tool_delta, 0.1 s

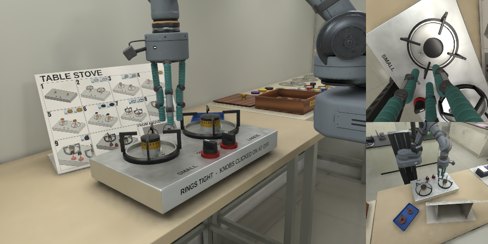R -40 193 738, -1 100 0, -87 -1 49, 33. Camera 356, -1 27 96, 100 5 0

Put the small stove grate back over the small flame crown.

R504486457501499500537
